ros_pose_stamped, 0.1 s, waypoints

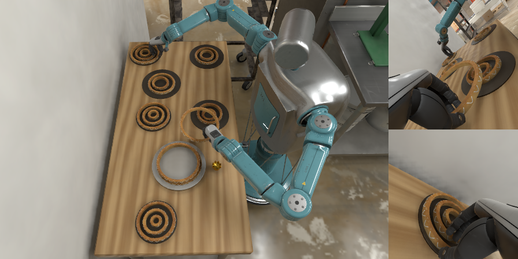R 535 -581 919, 6 -6 -100, 71 -70 9, 23, tips 15 28 125, 21 66 126, 4 65 125. L 430 49 947, 7 -30 -95, -22 93 -31, 7, tips 16 -36 124, 21 -58 125, 4 -58 125. Base. Camera 679 612 1976, -16 -51 -84, -96 29 1
right_pose: {position: {x: 0.5348, y: -0.5811, z: 0.9185}, orientation: {x: 0.922, y: 0.384, z: 0.017, w: 0.041}}
right_gripper: {position: 0.0226}
right_thumb: {thumb_x: 0.0150, thumb_y: 0.0281, thumb_z: 0.1248}
right_index: {index_x: 0.0209, index_y: 0.0660, index_z: 0.1256}
right_middle: {middle_x: 0.0037, middle_y: 0.0654, middle_z: 0.1251}
left_pose: {position: {x: 0.4298, y: 0.0485, z: 0.9469}, orientation: {x: -0.116, y: 0.981, z: -0.154, w: 0.016}}
left_gripper: {position: 0.0066}
left_thumb: {thumb_x: 0.0156, thumb_y: -0.0362, thumb_z: 0.1236}
left_index: {index_x: 0.0213, index_y: -0.0577, index_z: 0.1248}
left_middle: {middle_x: 0.0039, middle_y: -0.0579, middle_z: 0.1250}
base: {forward: 0.0000, left: 0.0000, turn_left: 0.000}

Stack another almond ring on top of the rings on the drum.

right_pose: {position: {x: 0.5341, y: -0.5811, z: 0.9189}, orientation: {x: 0.921, y: 0.387, z: 0.016, w: 0.043}}
right_gripper: {position: 0.0213}
right_thumb: {thumb_x: 0.0143, thumb_y: 0.0275, thumb_z: 0.1248}
right_index: {index_x: 0.0208, index_y: 0.0644, index_z: 0.1246}
right_middle: {middle_x: 0.0038, middle_y: 0.0649, middle_z: 0.1251}
left_pose: {position: {x: 0.4792, y: 0.1053, z: 0.9537}, orientation: {x: -0.210, y: 0.965, z: -0.151, w: 0.031}}
left_gripper: {position: 0.0000}
left_thumb: {thumb_x: 0.0173, thumb_y: -0.0510, thumb_z: 0.1179}
left_index: {index_x: 0.0201, index_y: -0.0477, index_z: 0.1207}
left_middle: {middle_x: 0.0042, middle_y: -0.0522, middle_z: 0.1223}
